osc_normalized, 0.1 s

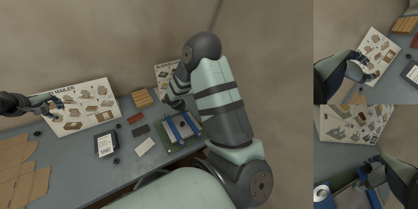R 440 -324 110, 1 0 -100, 48 -88 0, 67, tips 12 1 104, 20 78 105, 10 84 105, -8 33 56. L 487 243 347, 0 0 -100, -99 17 0, 36, tips 12 -15 104, 20 -63 105, 6 -63 105, -8 -34 55. Base. Head -23 53. Camera 128 -28 694, 55 -24 -80, -39 -92 0

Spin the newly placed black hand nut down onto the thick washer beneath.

[-0.067, -0.023, -0.001, 0.000, 0.000, 0.000, -0.65, 0.000, 0.000, 0.000, 0.000, 0.000, 0.000, 0.000, 0.000, 0.000, 0.000, 0.000, 0.000, -0.004, -0.003, 0.002, 0.000, 0.000, 0.000, 0.12, 0.000, 0.000, 0.000, 0.000, 0.000, 0.000, 0.000, 0.000, 0.000, 0.000, 0.000, 0.000, 0.001, -0.002, -0.001, 0.000, 0.000]
